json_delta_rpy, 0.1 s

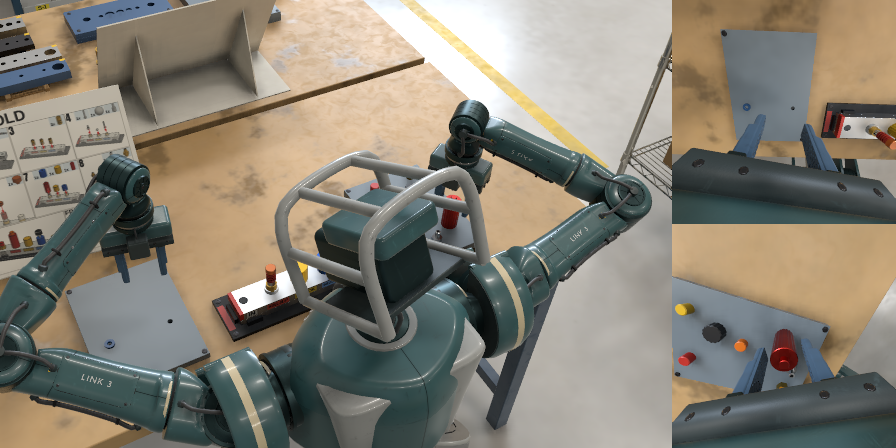R 330 -366 71, 0 0 -100, -86 -50 0, 48. L 378 242 145, 1 0 -100, -19 -98 0, 50. Base. Camera -505 400 1138, 60 -36 -72, -48 -87 3

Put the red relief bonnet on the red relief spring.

{"right": {"grip": 0.07}}
